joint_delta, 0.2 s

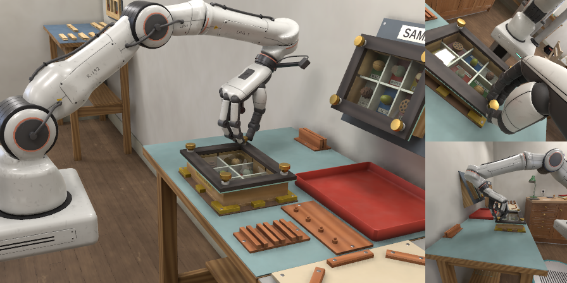R joints -10 50 54 -62 151 118, 625 80 92, 0 -1 -100, -99 -15 0, 15, tips 21 49 175, 34 85 178, 9 86 177, -14 58 81, -31 59 73. Torso joints 469. Base. Camera 14 -1145 555, 37 87 -33, 92 -39 1

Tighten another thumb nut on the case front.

R544495508660444719485t502518494i498490496m499492496r500501499l500500500 B500500500
